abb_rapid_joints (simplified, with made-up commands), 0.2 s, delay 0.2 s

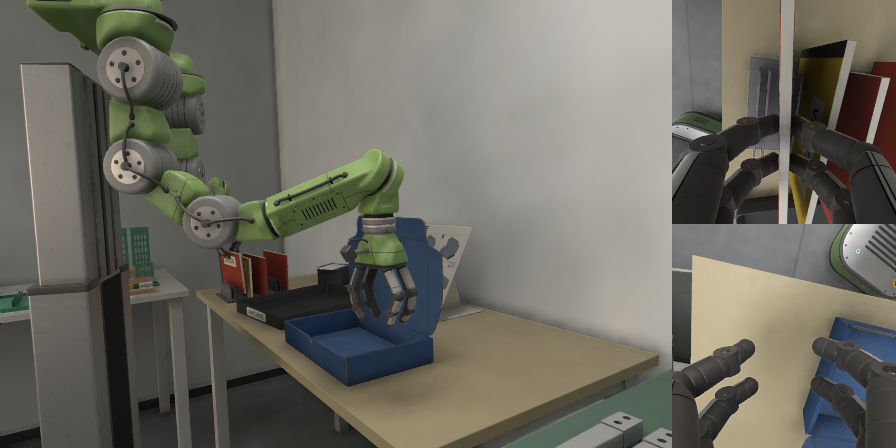R joints 15 -4 44 70 125 141 -14, 492 -307 161, 1 0 -100, -56 83 0, 46, tips 18 -31 147, 18 31 147, -18 31 147, -18 -31 147. L joints 84 -5 61 47 143 123 -100, 151 658 164, 10 5 -99, 89 43 12, 1, tips 18 8 145, 18 -9 146, -18 -9 146, -18 9 146. Torso joints 809. Base. Camera 287 -1078 388, 16 98 -7, 99 -16 -4
T_ROB_R: MoveAbsJ [15.2,-3.9,44.2,69.8,125.3,141.4,-13.9], v10, fine, tool0;
T_ROB_R: g_MoveTo 46.0;
T_ROB_R: Set_thumb [18.4,-30.8,146.7];
T_ROB_R: Set_index [18.4,31.1,146.8];
T_ROB_R: Set_middle [-18.4,30.9,146.8];
T_ROB_R: Set_ring [-18.4,-31.0,146.6];
T_ROB_L: MoveAbsJ [84.4,-5.5,60.9,47.5,143.1,123.1,-100.2], v10, fine, tool0;
T_ROB_L: g_MoveTo 1.2;
T_ROB_L: Set_thumb [18.3,8.3,145.4];
T_ROB_L: Set_index [18.4,-8.9,146.2];
T_ROB_L: Set_middle [-18.4,-8.6,146.2];
T_ROB_L: Set_ring [-18.4,8.5,146.2];
Set_torso [808.6];
Set_base [0.0,0.0,0.0];

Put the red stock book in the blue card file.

T_ROB_R: MoveAbsJ [15.2,-3.8,44.1,69.7,125.3,141.2,-13.8], v10, fine, tool0;
T_ROB_R: g_MoveTo 46.1;
T_ROB_R: Set_thumb [18.4,-30.9,146.7];
T_ROB_R: Set_index [18.4,31.3,146.8];
T_ROB_R: Set_middle [-18.4,31.0,146.7];
T_ROB_R: Set_ring [-18.4,-31.1,146.6];
T_ROB_L: MoveAbsJ [79.9,-12.4,74.4,47.1,129.3,138.0,-104.5], v300, fine, tool0;
T_ROB_L: g_MoveTo 0.0;
T_ROB_L: Set_thumb [18.3,-19.1,127.6];
T_ROB_L: Set_index [18.4,30.8,116.8];
T_ROB_L: Set_middle [-18.4,31.2,116.6];
T_ROB_L: Set_ring [-18.4,-31.5,117.2];
Set_base [0.0,0.1,0.0];
